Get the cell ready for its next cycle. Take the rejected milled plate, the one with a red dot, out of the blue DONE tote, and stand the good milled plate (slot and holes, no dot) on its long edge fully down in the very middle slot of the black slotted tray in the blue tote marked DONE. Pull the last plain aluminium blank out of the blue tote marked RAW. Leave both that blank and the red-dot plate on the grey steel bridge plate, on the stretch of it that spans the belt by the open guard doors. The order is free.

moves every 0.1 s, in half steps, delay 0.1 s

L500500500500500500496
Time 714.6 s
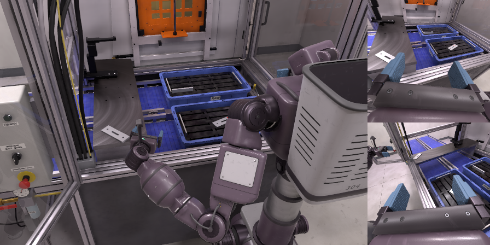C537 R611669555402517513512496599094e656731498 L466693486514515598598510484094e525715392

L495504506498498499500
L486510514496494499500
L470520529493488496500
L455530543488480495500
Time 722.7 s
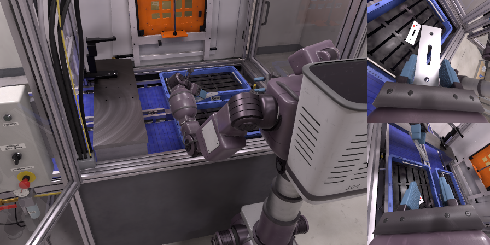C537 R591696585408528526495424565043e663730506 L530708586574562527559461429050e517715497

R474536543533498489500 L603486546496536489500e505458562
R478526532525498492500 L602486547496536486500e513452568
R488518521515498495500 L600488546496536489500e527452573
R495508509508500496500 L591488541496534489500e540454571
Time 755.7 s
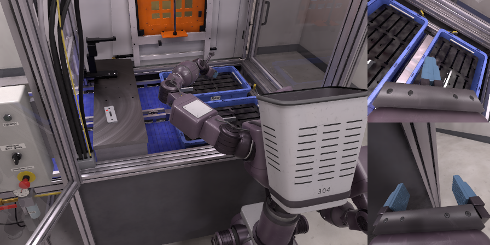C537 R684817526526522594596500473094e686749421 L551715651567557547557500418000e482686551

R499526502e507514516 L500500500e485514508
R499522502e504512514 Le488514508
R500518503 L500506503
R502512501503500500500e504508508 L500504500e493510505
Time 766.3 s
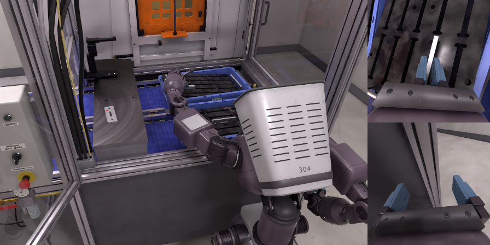C537 R684823527527521594596500473094e689747431 L507758695542574552532542415012e493728584

hold
hold
L497482495
L497488495
L497498495
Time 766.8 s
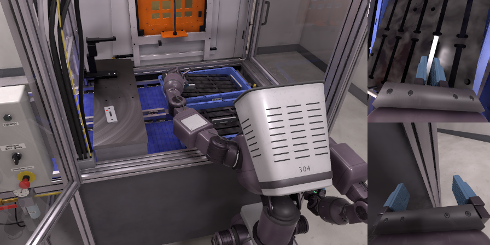C537 R684823527527521594596500473094e689747431 L507757695542574553532542415012e493727583

L495512496
L497522497
L496536499
L497542500
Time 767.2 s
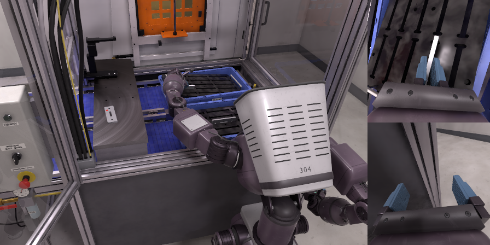C537 R684823527527521594596500473094e689747431 L506764695542573553532543415012e493730583

L503524497
L504510495
L504510495
L504516495
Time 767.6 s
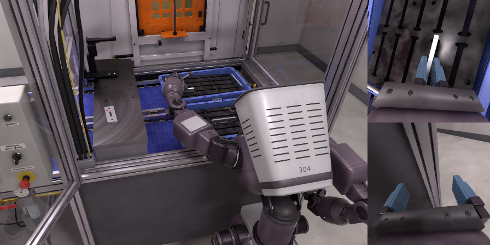C537 R684823527527521594596500473094e689747431 L506766695542573554532544416012e493733584

L504522495
L505526497
L504532498
L506526500
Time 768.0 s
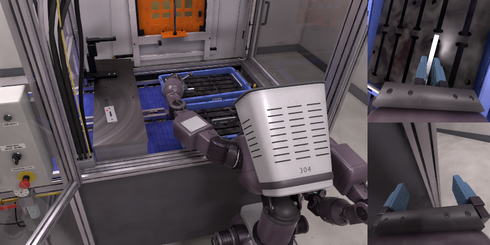C537 R684823527527521594596500473094e689747431 L506771695542574553532542415012e494735584

L504490498
L503490497
hold
hold
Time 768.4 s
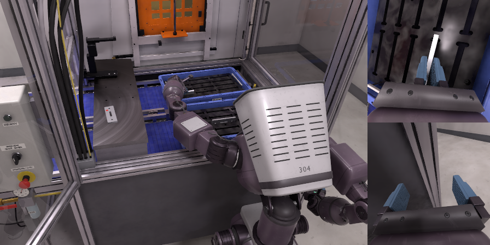C537 R684823527527521594596500473094e689747431 L506772695542574553532543415012e494735584

L501490498498498499500
L500490500495496496500
L500490503491494495500
L497490503490492494500
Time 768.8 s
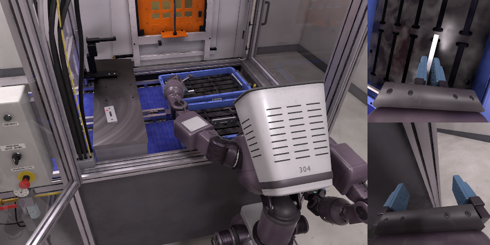C537 R684823527527521594596500473094e689747431 L506771695543575550533538414011e498735586

L498494506490492494500
L495502506491490495500
L496502505494492498500
L496498502
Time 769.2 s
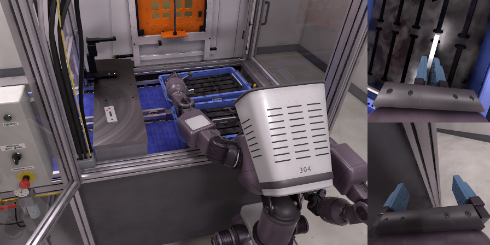C537 R684823527527521594596500473094e689747431 L506770696544577546536532412011e506734590

L496494502
L496488502
L497482500
L497478500
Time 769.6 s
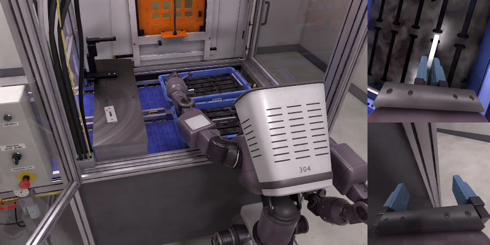C537 R684823527527521594596500473094e689747431 L506768695544577546536532412011e505733589

L499482502
L500484503
L499482502
L497480500
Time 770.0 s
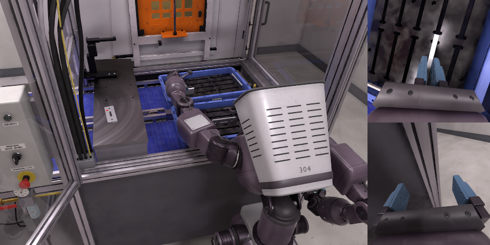C537 R684823527527521594596500473094e689747431 L506766695544577546536531412010e503732589

L500480500
L501476498
L504472498
L500484497
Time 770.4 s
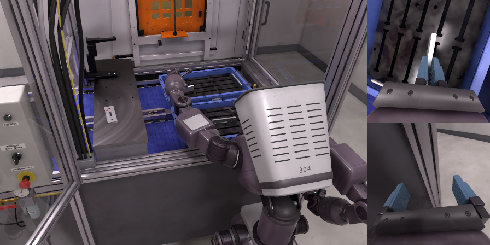C537 R684822527527521594596500473094e689747431 L506761694543577547538532413009e500730587

L502504501e500494500
hold
hold
hold
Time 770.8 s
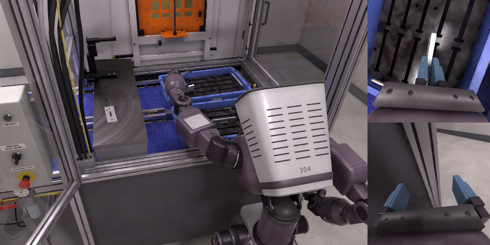C537 R684823527527521594596500473094e689747431 L506762695543577547538531413009e500729587

L497498500
hold
L500496500
L501492498
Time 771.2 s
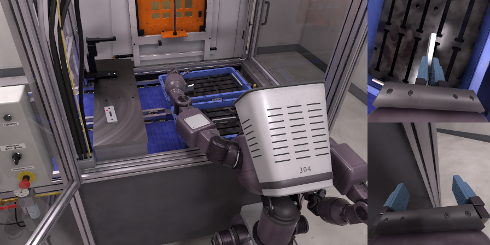C537 R684823527527521594596500473094e689747431 L506762695543577547538531413009e501729588

L503484497
L501468490
L500454484500498500500
L494440474498496499500
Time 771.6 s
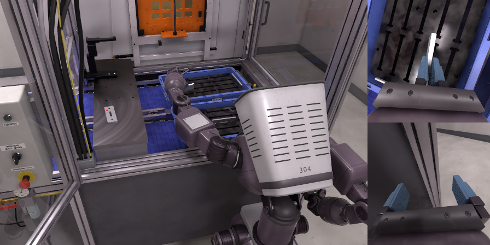C537 R684823527527521594596500473094e689747431 L506755693543577547539531414009e496726585

L487434460497492497500
L473432443495486496500
L457436427494482495500e412454425
L448440419492478494500
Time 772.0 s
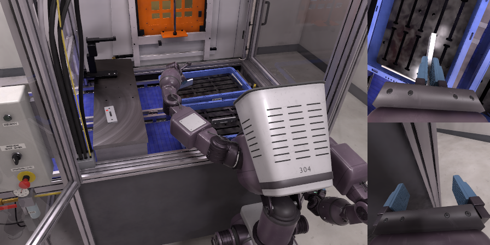C537 R684823527527521594596500473094e689747431 L501744683540577549547528416009e481718574

L443444412491476492500
L442444411490474494500
L439444411490474494500
L440446410490474494500
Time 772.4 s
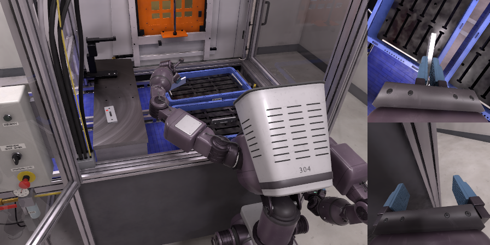C537 R684823527527521594596500473094e689747431 L488732663534579551564520426009e467712557

L437450410492474494500e452476412
L433456412491476495500e459482415
L430462412491476495500e464486419
L425472412491476495500e468494420
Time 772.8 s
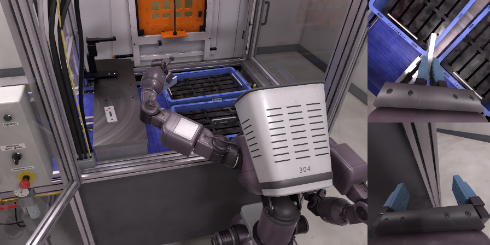C537 R684823527527521594596500473094e689747431 L475724645528581552577513438009e458708539

L418480412491476495500e471500417
L416486413491476495500e474508423
L418488414491476495500e477512425
L416488413493476496500
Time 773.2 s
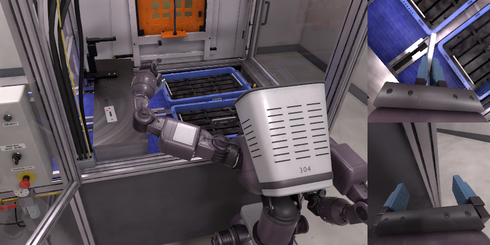C537 R684823527527521594596500473094e689747431 L460721630523583551586508449009e453709523

L416486413493476496500
L416488413493476496500
L416488413491476495500
L418492417493478496500
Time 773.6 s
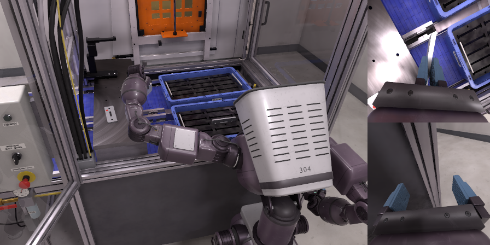C537 R684823527527521594596500473094e689747431 L443719612517585550593503464009e450711509

L424498425493480496500
L434510436494484498500
L443522449496488499500
L457532464497492500500
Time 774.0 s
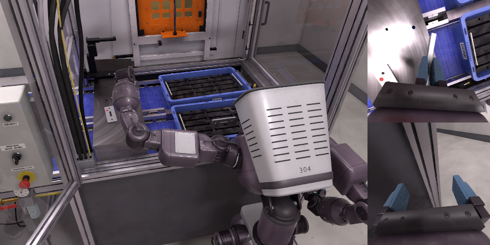C537 R684823527527521594596500473094e689747431 L428722598512587549597500476009e450712500

L473536480
L485532490
L493526496
L496518499
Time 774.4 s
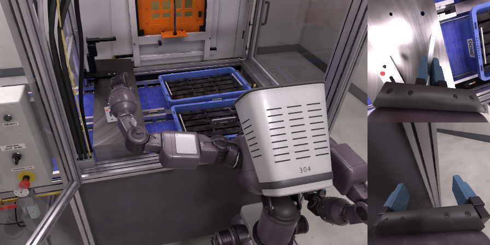C537 R684823527527521594596500473094e689747431 L425727596512587549597500477009e450713496

L500512500
L500506500500500500515
L500504500500500500505
L500502500
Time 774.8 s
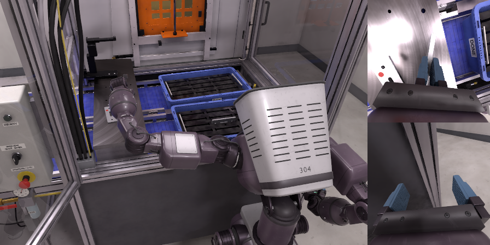C537 R684823527527521594596500473094e689747431 L425729596511587548597500477009e450713496

L500502500
hold
hold
L500500500500500500526
hold
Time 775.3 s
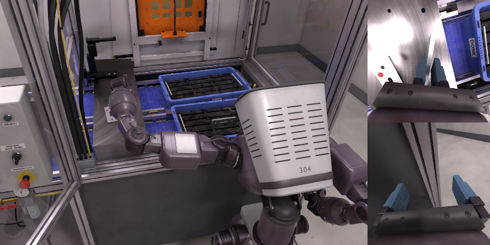C537 R684823527527521594596500473094e689747431 L425729596511587548597500477014e450713496

hold
hold
hold
hold
hold
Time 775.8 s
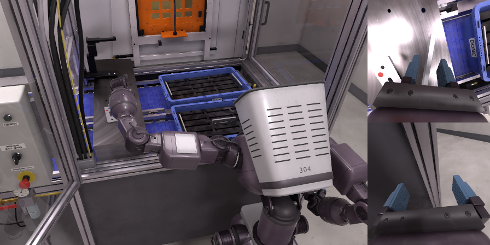C537 R684823527527521594596500473094e689747431 L425729596511587548597500477040e450713496

hold
L500496500
L500488500
L502476501
L503464500
L510450498504500498500
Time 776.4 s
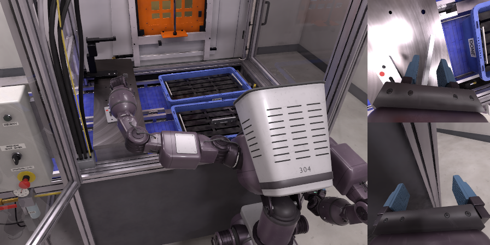C537 R684823527527521594596500473094e689747431 L425726596511587548597500477040e450713497

L520436496510500498500
L534426494517500496540
L549418492521500494540
L555422491524500494540
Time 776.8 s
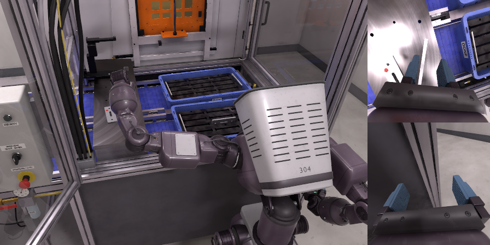C537 R684823527527521594596500473094e689747431 L430713595513582555597500477040e450712495

L555428491524500494540
L545444494520500496540
L531460495514500496540
L518478497508500496527
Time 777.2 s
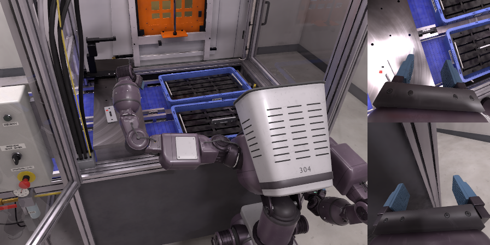C537 R684823527527521594596500473094e689747431 L440699593516573567597500477074e451712491

L507490498504502498500
hold
L500500500
hold
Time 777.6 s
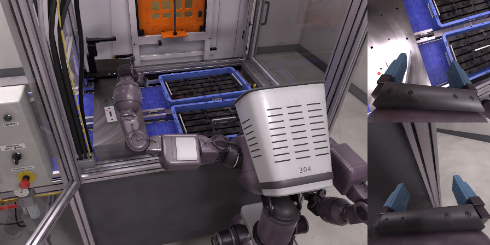C537 R684823527527521594596500473094e689747431 L442697593517571568597500477094e451712491

hold
hold
hold
hold
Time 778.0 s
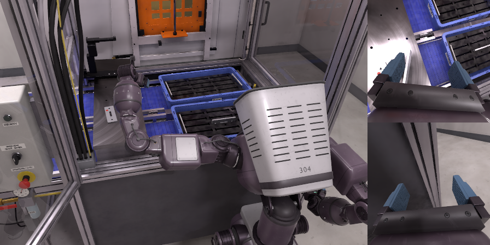C537 R684823527527521594596500473094e689747431 L442697593517571568597500477094e451712491

hold
hold
hold
hold
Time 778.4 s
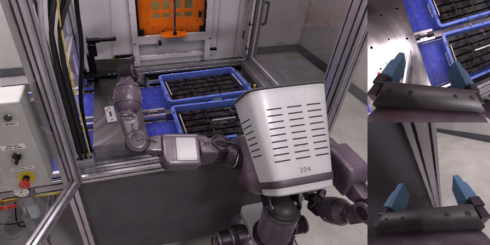C537 R684823527527521594596500473094e689747431 L442697593517571568597500477094e451712491

done
